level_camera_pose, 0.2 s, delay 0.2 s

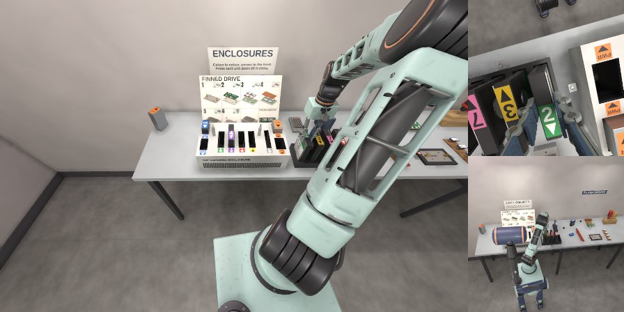R 322 537 516, 0 100 -1, -100 0 -1, 25. Base. Head -9 53. Camera 690, 0 79 61, 100 0 0
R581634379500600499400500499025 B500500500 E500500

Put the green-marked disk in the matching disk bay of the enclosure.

R581633379500600499400500499000
